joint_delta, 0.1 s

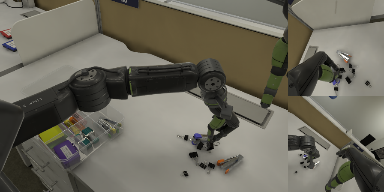R joints 127 42 -80 85 -91 100 -137, 489 -223 370, 0 0 -100, 100 0 0, 96, tips 15 -12 123, 21 106 124, 4 106 125, -13 107 122, -28 104 102. L joints 94 -11 -84 40 88 -76 7, 561 -127 80, -22 18 -96, -67 69 28, 0, tips 15 -39 124, 17 -46 124, 6 -44 64, -10 -41 57, -22 -41 52. Torso joints 228. Camera 79 -247 618, 60 48 -64, 63 -78 1

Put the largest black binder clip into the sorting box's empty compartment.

L510513507517502488505500t501490497i501509496m500500499r499499499l500499499
